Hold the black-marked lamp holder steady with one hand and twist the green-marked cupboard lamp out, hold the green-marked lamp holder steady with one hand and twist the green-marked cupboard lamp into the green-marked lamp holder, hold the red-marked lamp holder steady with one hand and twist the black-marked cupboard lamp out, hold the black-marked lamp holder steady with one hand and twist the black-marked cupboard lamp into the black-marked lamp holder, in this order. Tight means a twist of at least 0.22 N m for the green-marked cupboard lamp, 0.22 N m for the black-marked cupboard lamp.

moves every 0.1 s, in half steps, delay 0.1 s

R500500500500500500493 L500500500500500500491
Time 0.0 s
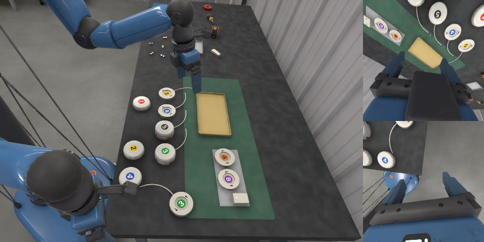C549 R465639295514599504530500405094e388608323 L515625401520598494455515588094e431598424

R502498504501498499500 L499498499500496500500
R503496508503496497500 L497498494497492500500
R508494518507492495500 L495498490494482500500
R514492529510486492500 L492498485494470500500
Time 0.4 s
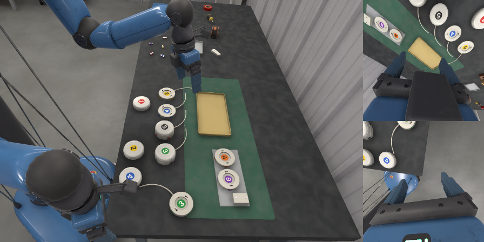C549 R465639296515599506532501405087e387608323 L514625400520598494450516585085e431598424

R519488542515480489500 L490496478492458500500
R525486553521474486500 L487496472489448501500
R530484559523470483500 L486494468486440501500
R531482564525468482500 L486494465484436499500
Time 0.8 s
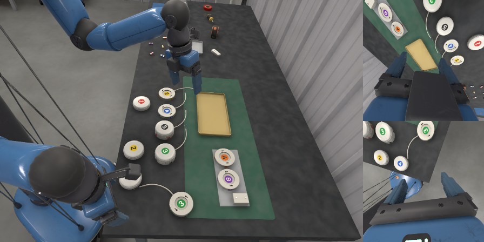C549 R470636306521595521548509413087e388607323 L512624395522597494424521562085e430598423

R530482565525468482500 L486496465483434501500
R530482565525468482500 L484496467483434501500
R531482564525468482500 L484494464483434501500
R531482564525468482500 L484494464482434502500
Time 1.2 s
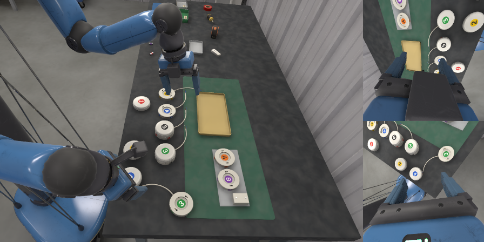C549 R477632320526586544569515430087e391607322 L509623387526596494405526515085e427599420

R533482565525468482500 L486494465480434501500
R533482565525468482500 L486494465480434501500
R531480566525468482500 L484494467480434501500
R530480565525468482500 L484494467480434501500
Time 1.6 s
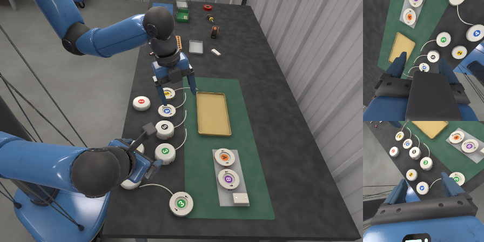C549 R484629335523573565586516452087e396606321 L506622380528596494410524463085e425600417

R530482565525468482500 L484494464480434501500
R531482564525468482500 L484494464477436501500
R531482564525468482500 L486496465477438501500
R530484559523470483500 L486496468479440502500
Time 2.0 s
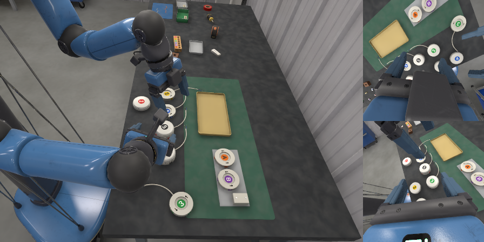C549 R491625349513556582597510478087e405603321 L502621372531595493440514421085e423600415

R525486553519474485500 L487496472482446502500
R520486543516480488500 L489496476483456501500
R514490532512486492500 L492496485489468501500
R508494521508490494500 L495498490494480500500
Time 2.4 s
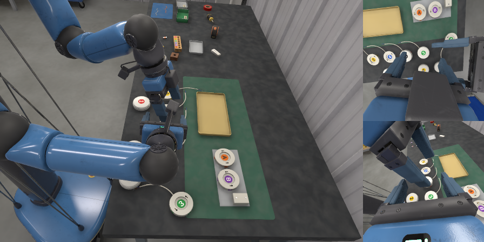C549 R496622360502543590600502497087e415598321 L500620366533594493473502404085e422600413

R505496510 L497498494497490500500
hold
R500500500500500500500
hold
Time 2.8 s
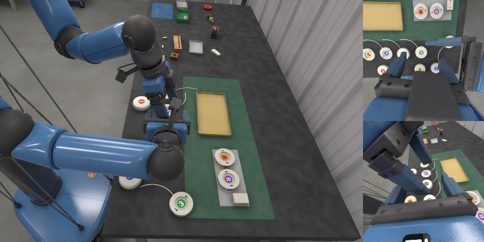C549 R497621362500541591600500500087e418596322 L499620365533594493480500402085e422599412

hold
R499502499 L500502500
R499510499e500512500 L500510500e499512501
R500522500e500524500 L500522500e499526501
R500532500e500536500 L500532500e499536501
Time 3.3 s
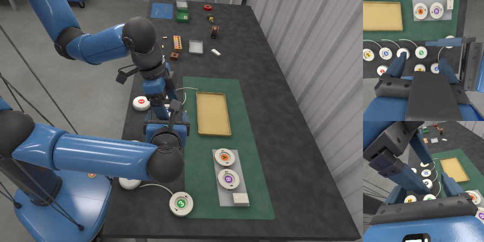C549 R497623362500541591600500500087e418597322 L500622365533594493480500402085e422600412

R500540500e500540500 L500540500e499540501
R500550500e500540500 L500550500e496544504
R500548500e500540500 L500550500e496542504
R500540500e500540500 L499542501e499542501
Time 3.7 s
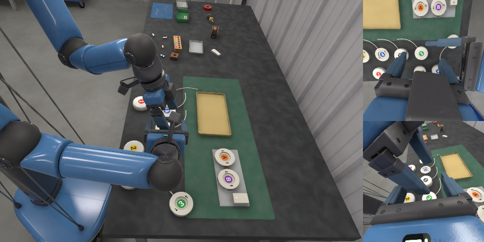C549 R497634362500541591600500500087e418608322 L500633365533594493480500402085e422611412

R500542500e500540500 L499540501e499542501
R499540501e500540500 L500538500e499542501
R499538501e500540500 L500540500e499540501
R500536500e500540500 L500538500e500540500
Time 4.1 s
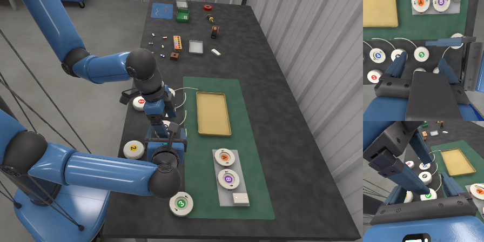C549 R497643362500541591600500500087e418617322 L500642365533594493480500402085e421620412

R500538500e500540500 L500538500e500542500
R500540500e500540500 L499538499e499542501
R500542500e500540500 L499540499e499542501
R500540500e500540500 L500540500e499542501
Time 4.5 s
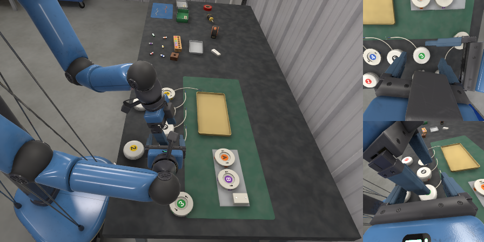C549 R497651362500541591600500500087e418623322 L499650365533594493480500402085e422627412

R500538500e500540500 L500540500e499542501
R500540500e500540500 L500540500e499542501
R500540500e500540500 L499540501e499542501
R497538500e500540500 L499538501e499542501
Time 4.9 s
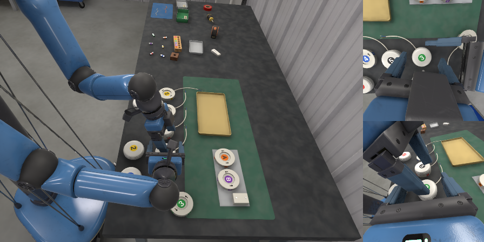C549 R497660362500541591600500500087e419632322 L500659365533594493480500402085e421636412

R497538500e500540500 L500538500e500540500
R500536500e500540500 L500536500e500540500
R500528500e500540500 L500528500e503538497
R500518500e500530500 L500518500e503528497
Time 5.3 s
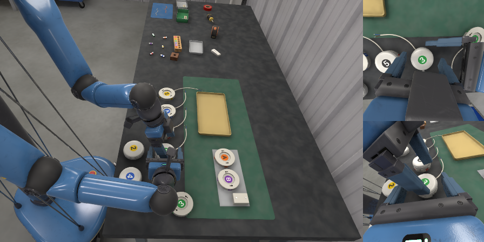C549 R497668362500541591600500500087e418641322 L499667365533594493480500402085e422645412

hold
hold
hold
hold
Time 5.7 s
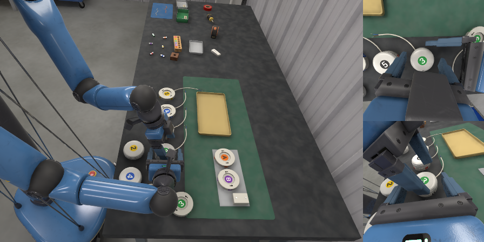C549 R497670362500541591600500500087e418645322 L500668365533594493480500402085e422648412

hold
R500514508 L500512500
R499526516 L500526500499500499500
R498530520 L497532500
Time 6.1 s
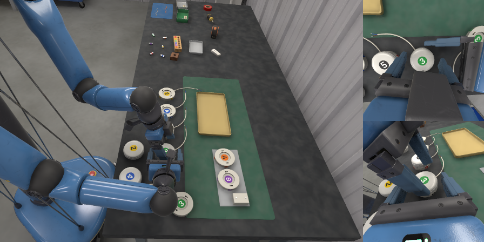C549 R497672363500541591600500500087e418645322 L500670365533594493480500402085e422648412

R499530518 L497530500
R499526513 L500526500
R499520507 L500520500
R499512504 L500512500
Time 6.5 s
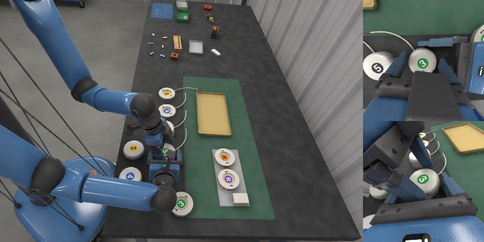C549 R497678367500541591600500500087e418645323 L499676365534594493480500402085e419649414

R500504503
hold
R500498500500498500486 L499498501500500500481
hold
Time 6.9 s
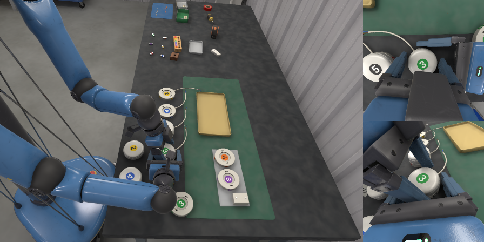C549 R497679367500541591600500500087e418645324 L499677365534594493480500402085e419650414

hold
hold
R499500501500500500496
hold
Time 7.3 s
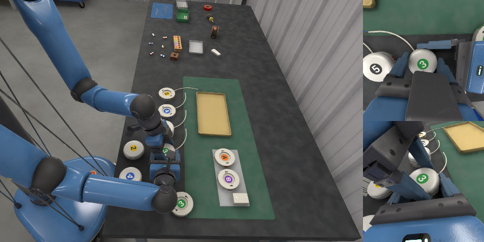C549 R497679367499541591600500501075e419645324 L499677365534594493480500402074e419650414

hold
L500500500500500500490
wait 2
L500500500500496500500
L500500500500490500500
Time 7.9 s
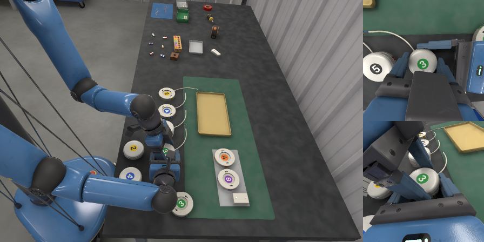C549 R497679367499541591600500501075e419645324 L499677365534594493480500402074e419650414

R500500500 L500500500500486500500
L500500500500482500500
L501500501500480500500
L501500501499480501500
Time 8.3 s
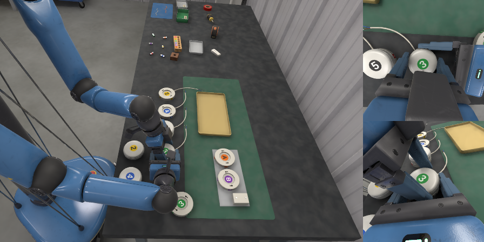C549 R497679367498541591600500502075e419645324 L499677365534594496489500401074e419649413

L501500501499478501500
L500500500500480500500
R500500500500502500500 L500500500500486500500
L500496500500492500500
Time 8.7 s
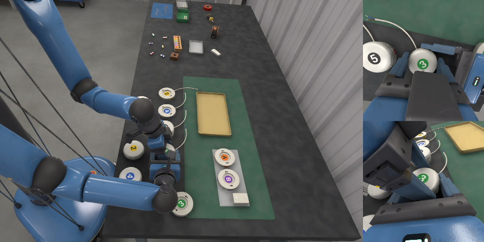C549 R497679367498541591600500502075e419645324 L499677365535594501504500400074e420649412

L500492500
L500488500500502500500
L500490500
hold
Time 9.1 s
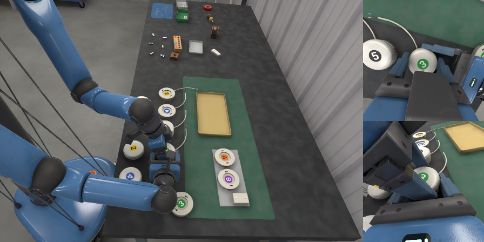C549 R497679367499541591600500501075e419645324 L499676365534594502506500400074e421648411

hold
R500500500500500500512
hold
hold
hold
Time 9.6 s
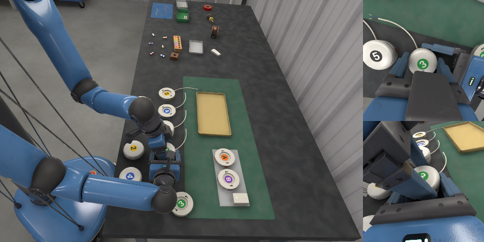C549 R497679367499541591600500501085e419645324 L499675365534594502506500400074e421648411

R499498499 L499496501
R500486494 L499486501
R499470489 L499474499
R502456477500508500500 L502460491500506500500
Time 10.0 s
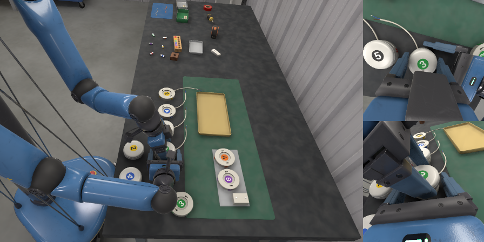C549 R497677366499541591600500501087e419645323 L499674366534594502506500400074e421648411

R503454467500516500500 L505456483500514500500
R505470462500524500500 L507470471500524500500
R507492463501532499500 L507490463500532500500
R508500464501536499500 L509498460501534499500
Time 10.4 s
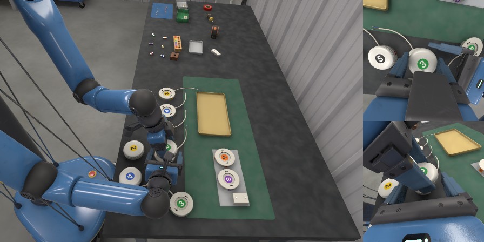C549 R498669359513541590599500486087e414648322 L501667361534594497492500400074e424646408

R510502466501538499500 L509500460500534497500
R510502466501538499500 L509498460499534499500
R508502464501536499500 L509498460500534500500
R510500463501536499500 L509500460501532499500
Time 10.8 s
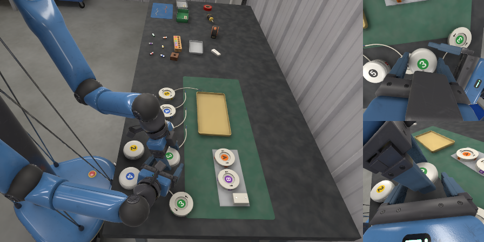C549 R500670351538540583591499459087e402653322 L503667352533594489467500406074e426644406

R510502463500538500500 L509500460500534497500
R508502464500538500500 L511498461499534499500
R508502464501536499500 L511496461500534500500
R510502466501536499500 L509498460501534499500
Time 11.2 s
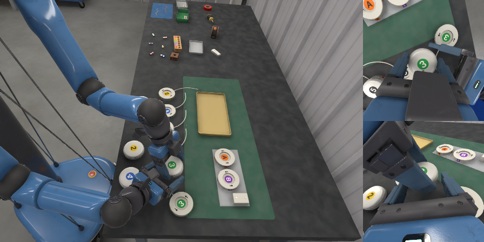C549 R502670343560540570576499435087e392655324 L505667343530593481444501417074e430641403

R510502466501538499500 L509500460500534497500
R508500464501538499500 L509500460499532499500
R508500464500536500500 L509498460500532500500
R508502464500536500500 L511496461501534499500
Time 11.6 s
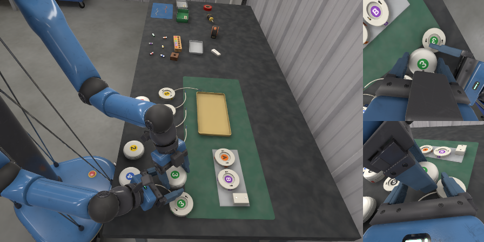C549 R505671335577539550555500416087e383657327 L508667334525593474424502435074e434637399

R510502463501538499500 L510498463501534499500
R510502463501538499500 L509498460499534499500
R508502464500536500500 L509498460499534499500
R508502467500536500500 L510498463500532500500
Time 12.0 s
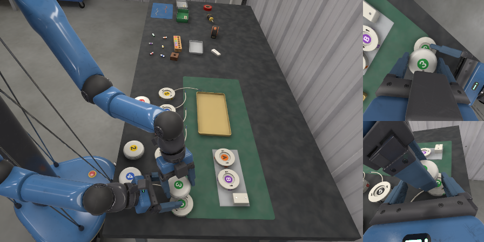C549 R507671327588538527529500404087e378657328 L510667325518593469410503457074e439631394

R509500470499532499500 L508498467500528500500
R506500476499524499500 L507498474500522497500
R504500484501516499500 L504498484501514499500
L501498493500506500500
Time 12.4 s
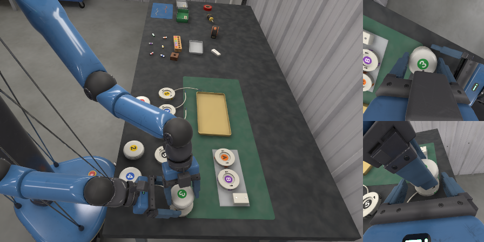C549 R508671321592537508508500400087e376658329 L512667319512593466403504475074e444623390

R499500499500502500500
hold
hold
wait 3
R507506501 L499510499
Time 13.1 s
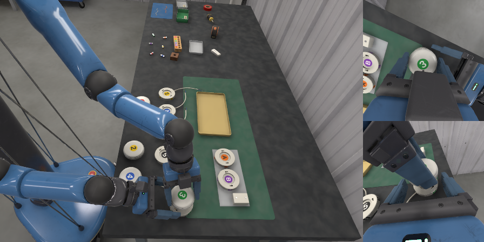C549 R508672320593537506506500400087e375658329 L512667318512593466403504476074e444622389

R516516501 L499522499
R518522501 L500528500500498500500
R517526502 L503528500
R514522502 L500524500
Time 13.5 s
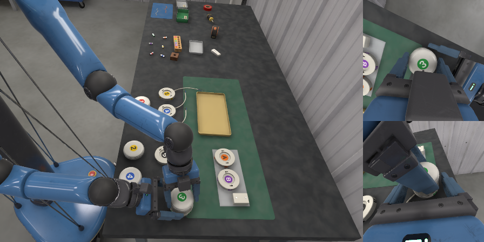C549 R511675320593537506506500400087e378657329 L512671318512593466403503476074e444622389

R508516500500502500500 L500518500
R503508500
L500500500
hold
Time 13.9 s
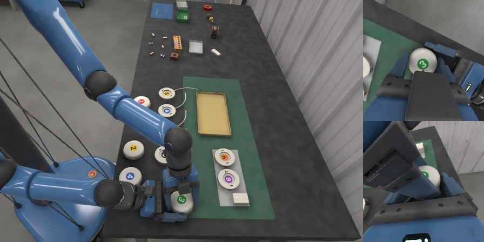C549 R513678320593537505506500400087e380657329 L512675318512593466403503476074e444623390

R499500499500500500486
hold
hold
hold
hold
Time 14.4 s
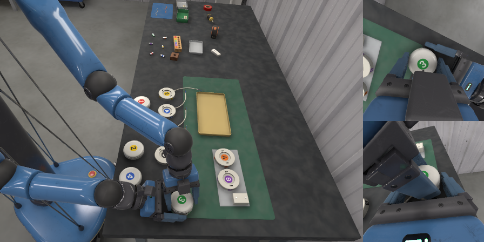C549 R513678320593537505506500400083e380657329 L512675318512593466403503475074e444623390

hold
R501498501500500500496
hold
hold
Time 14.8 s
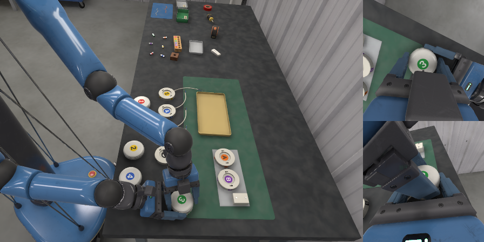C549 R513678320593537505505500400075e380657328 L512675318512593466403504475074e444623390

hold
R499498501
hold
hold
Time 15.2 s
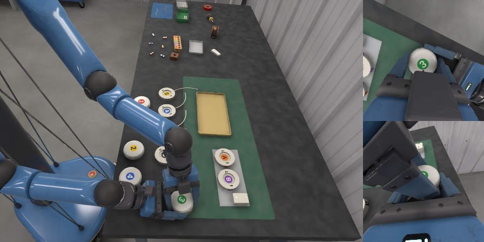C549 R513678320593537505505500400075e380657329 L512675318512593466403504475074e444623390

hold
L500506500501500499500
L500512500
L500510500501504499500
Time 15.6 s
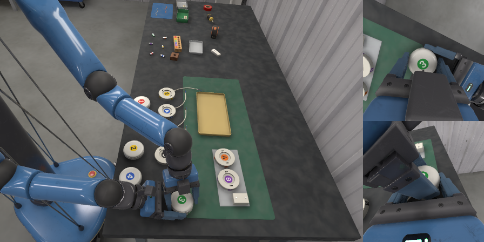C549 R513678320593537505505500400075e380657329 L512676318512593467403504475074e444623390

L500508500500506500500
L500508500500508500500
L499508499503508500500
L497508500503508500500
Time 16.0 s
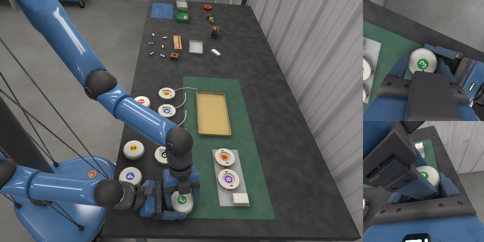C549 R513678320593537505505500400075e380657328 L512676318511593466402504480074e445622390

L497508500500510500500
L496508499501514501500
R500498500500498500490 L496508499503518500500
L494508500503522500500
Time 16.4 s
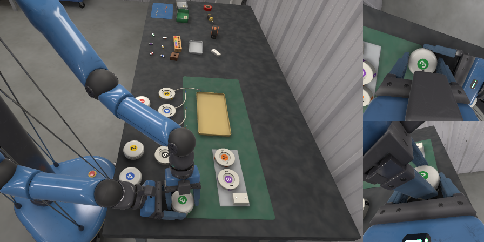C549 R513678320593537505505500400075e380657329 L512676318508594466401504488074e446620389

R501498501 L493508499501524501500
L494508500501524501500
L494508500501522501500
L494508500501518501500
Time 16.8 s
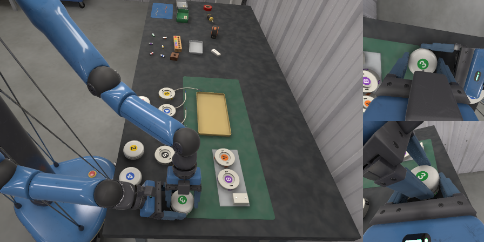C549 R513678320593538505505500400075e380657328 L512676318503594466400504505074e448617388

L494508500503514500500
R501498501 L496508499503512500500
L494508500500510500500
L494506500500506500500
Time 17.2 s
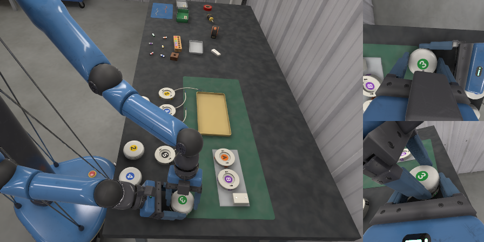C549 R513678320593537505505500400075e380657328 L512676318499594466401504514074e450614388

L494502500
hold
hold
R501498501499500499512
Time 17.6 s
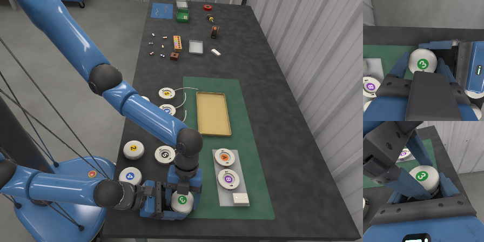C549 R513678320593537505506500400075e380657328 L512676318499594466401505515074e450615388

hold
hold
hold
hold
